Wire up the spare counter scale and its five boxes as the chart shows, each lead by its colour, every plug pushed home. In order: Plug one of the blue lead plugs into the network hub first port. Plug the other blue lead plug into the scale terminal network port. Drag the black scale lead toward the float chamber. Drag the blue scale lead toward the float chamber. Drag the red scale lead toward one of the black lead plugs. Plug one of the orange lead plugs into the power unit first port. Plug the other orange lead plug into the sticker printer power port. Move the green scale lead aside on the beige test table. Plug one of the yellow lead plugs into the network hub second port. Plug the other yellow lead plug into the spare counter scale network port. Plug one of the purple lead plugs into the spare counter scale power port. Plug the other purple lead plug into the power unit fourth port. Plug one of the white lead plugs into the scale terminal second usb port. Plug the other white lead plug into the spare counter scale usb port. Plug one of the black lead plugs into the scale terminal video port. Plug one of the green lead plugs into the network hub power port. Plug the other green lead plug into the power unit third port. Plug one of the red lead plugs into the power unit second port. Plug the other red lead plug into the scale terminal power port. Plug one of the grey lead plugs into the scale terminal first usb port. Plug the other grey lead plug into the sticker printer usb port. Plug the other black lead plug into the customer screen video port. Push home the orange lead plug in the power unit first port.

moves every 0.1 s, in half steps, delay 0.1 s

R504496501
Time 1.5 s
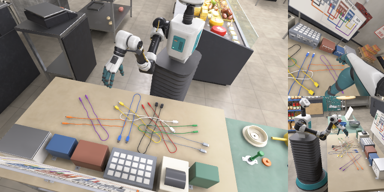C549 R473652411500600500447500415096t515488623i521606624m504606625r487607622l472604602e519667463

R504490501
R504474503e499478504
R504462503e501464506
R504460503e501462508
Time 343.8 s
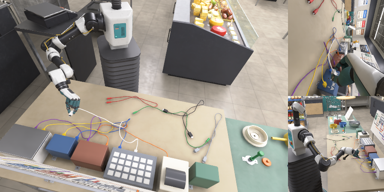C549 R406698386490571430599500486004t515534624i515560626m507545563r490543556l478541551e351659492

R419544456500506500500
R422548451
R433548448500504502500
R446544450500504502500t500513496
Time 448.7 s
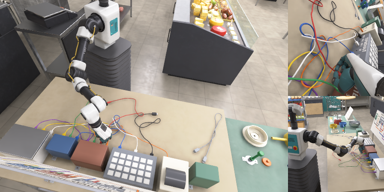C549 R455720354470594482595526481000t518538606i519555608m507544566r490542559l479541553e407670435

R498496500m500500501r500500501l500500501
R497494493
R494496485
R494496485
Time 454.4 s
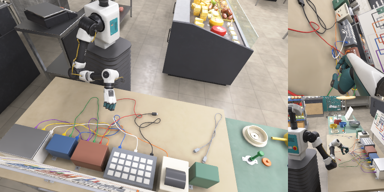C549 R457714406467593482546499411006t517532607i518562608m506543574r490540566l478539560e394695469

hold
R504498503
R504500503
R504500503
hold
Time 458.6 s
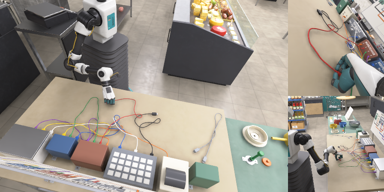C549 R456729430490599493547499411000t517536607i518558608m506543574r490540566l478539560e379693493

hold
Rt500497500i501495500
Rt500499499i500499499
Rt501503497i501498498m500500497r500500498l501500498
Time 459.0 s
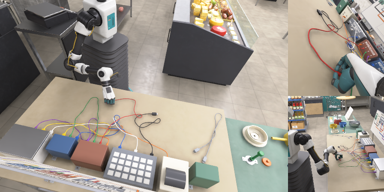C549 R456729430490599493547499411000t517535607i519554608m506543574r490540566l478539560e379693493

Rt501506497i500498498r500500497
Rt501505498m500500497r500500497l501500497
R500494502i500496499m500500497r500500497
R500484502m500500497r500500497l501500497
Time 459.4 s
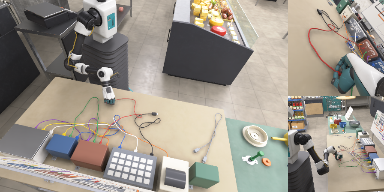C549 R456729430489599494546499411000t518537605i519554606m506543571r490540563l479539557e379693493

R500472502m500500497r500500497
R502460502t500502500i500498500m500500497r500500497l500500498
R502454500m500500497r500501498l500501498
R502456500m500501499l500501499
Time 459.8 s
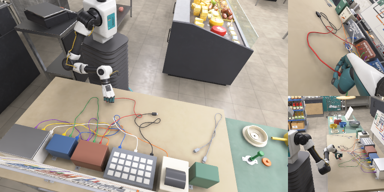C549 R456722430489599494546499411000t518536606i519553608m506544567r490540559l479540554e377690488

R502466502r500502500l500501500
R502482502m500500501
hold
hold
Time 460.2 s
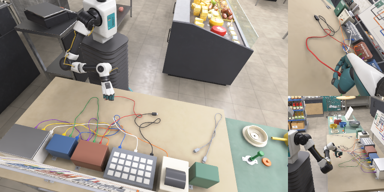C549 R456718430489599494546500411000t518536607i519553608m506544567r490542559l479541554e376687485

hold
R504492501502492502500
R505486497501482504500
R508478487503474507500
R513474478505468507500
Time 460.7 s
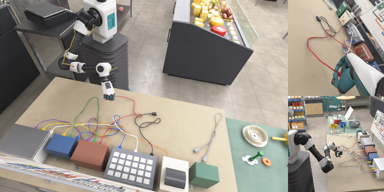C549 R456717429488599494552501414000t518536607i519553608m506544567r490542559l479541554e374684481

R521468465505464507500r500500501l500500501
R527466455505464509500t500504498i500497498
R532462448503462508500i501496498m500500499r499500499l500500499
R534462444503462508500t501505498m500501498r499501498
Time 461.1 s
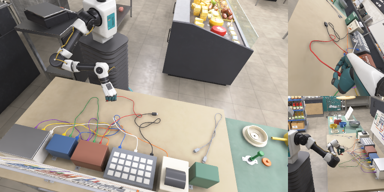C549 R459712422484598494571507429000t517536607i519553608m506544567r490542560l478541555e372669467

R535462440501462508500i501495498r500501497l500501498
R535466440501462510500t501506497i501495497m500501498l500501498
R532468444501462510500m500500498r500501498
R529470450501460510500i501495497m500500498
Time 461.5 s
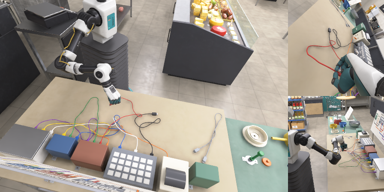C549 R465705410479597490586514451000t518537607i519553608m506545565r490543558l478542552e384671461

R524474459499460510500
R519480468497462508500
R513486482497466508500
R505490491497474506500
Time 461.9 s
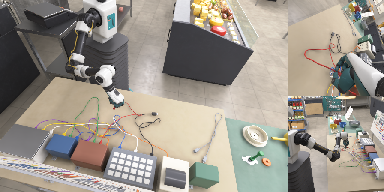C549 R471700399476596484596520480000t518537606i520553608m506545563r490543557l478542552e402674458

R502492498497484504500t500505498i500495498r500500499l500500499
R500494500t500503499i500497499r500499500l501500500
Rm500500502r500499501l501499501
Rm500499503r500499503l501499502
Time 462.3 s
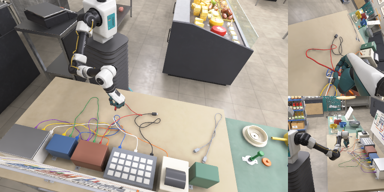C549 R471699398476595480597523489000t517537607i519553608m506545563r490543556l478542551e404674458

Rm500499504l500499502
hold
R497496504
hold
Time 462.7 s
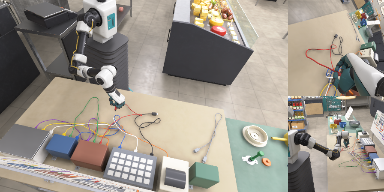C549 R471699398476595480597523489000t517536607i519553608m506544567r490542559l478540553e403674458

hold
hold
B502500499
B507501497
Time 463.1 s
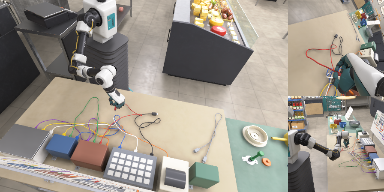C549 R471699398476595480597522489000t517536607i519553608m506544567r490542559l478540553e403674458

R500496502 B514502494
B522504492
B530505489
B537505486
